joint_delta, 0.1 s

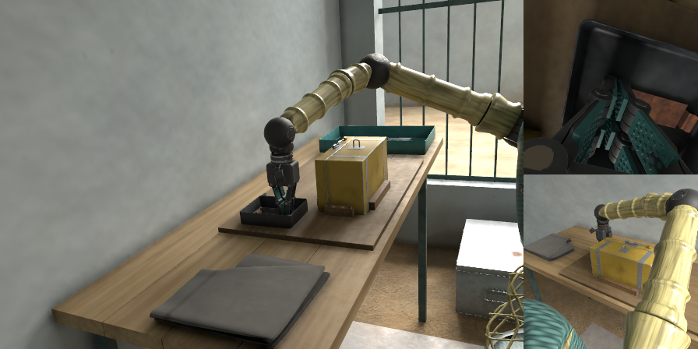R joints 118 20 57 80 -59 -74 -15, 858 -48 40, 0 0 -100, 89 -45 0, 1. Torso joints 413. Base. Camera 885 1210 529, 3 -96 -28, -100 0 -10

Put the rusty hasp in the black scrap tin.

R500499500499501500500510 B500500500
